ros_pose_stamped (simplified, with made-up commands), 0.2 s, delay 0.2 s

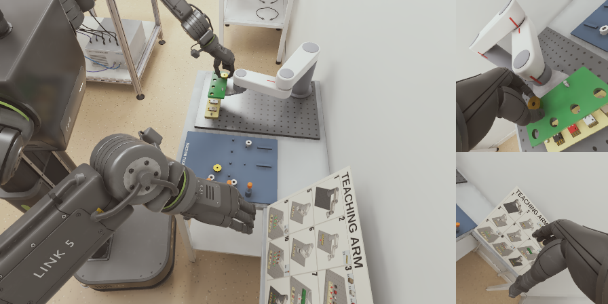R 442 -300 356, 1 0 -100, 100 0 1, 81, tips 13 -10 103, 18 89 104, 3 90 105, -11 90 102, -24 88 86. L 485 324 119, -2 1 -100, -99 13 2, 10, tips 14 -24 105, 13 -57 105, 5 -36 54, -8 -34 49, -18 -34 44. Base. Camera 439 -487 807, 5 57 -82, 100 -5 2
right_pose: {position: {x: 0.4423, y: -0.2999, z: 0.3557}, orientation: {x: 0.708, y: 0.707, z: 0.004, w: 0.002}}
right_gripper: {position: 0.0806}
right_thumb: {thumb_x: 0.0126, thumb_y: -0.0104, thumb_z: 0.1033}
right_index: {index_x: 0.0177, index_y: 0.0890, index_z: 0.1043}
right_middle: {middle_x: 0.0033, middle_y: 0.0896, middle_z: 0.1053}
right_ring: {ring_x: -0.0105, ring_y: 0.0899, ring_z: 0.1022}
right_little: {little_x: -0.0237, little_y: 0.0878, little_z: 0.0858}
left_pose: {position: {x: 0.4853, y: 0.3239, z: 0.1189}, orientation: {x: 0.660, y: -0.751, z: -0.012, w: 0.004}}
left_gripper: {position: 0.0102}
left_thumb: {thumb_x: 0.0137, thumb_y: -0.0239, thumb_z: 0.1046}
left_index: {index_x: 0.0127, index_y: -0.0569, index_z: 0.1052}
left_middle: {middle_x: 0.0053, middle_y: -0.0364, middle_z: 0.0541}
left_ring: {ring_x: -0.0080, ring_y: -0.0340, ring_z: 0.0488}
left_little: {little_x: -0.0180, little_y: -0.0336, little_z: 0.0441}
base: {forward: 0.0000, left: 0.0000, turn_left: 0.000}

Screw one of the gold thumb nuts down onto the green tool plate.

right_pose: {position: {x: 0.4430, y: -0.2996, z: 0.3557}, orientation: {x: 0.708, y: 0.707, z: 0.003, w: 0.002}}
right_thumb: {thumb_x: 0.0125, thumb_y: -0.0103, thumb_z: 0.1033}
left_pose: {position: {x: 0.4866, y: 0.3255, z: 0.1198}, orientation: {x: 0.851, y: -0.525, z: -0.002, w: 0.000}}
left_gripper: {position: 0.0134}
left_thumb: {thumb_x: 0.0128, thumb_y: -0.0228, thumb_z: 0.1038}
left_index: {index_x: 0.0127, index_y: -0.0604, index_z: 0.1052}
left_middle: {middle_x: 0.0053, middle_y: -0.0364, middle_z: 0.0552}
left_ring: {ring_x: -0.0080, ring_y: -0.0340, ring_z: 0.0501}
left_little: {little_x: -0.0178, little_y: -0.0337, little_z: 0.0453}
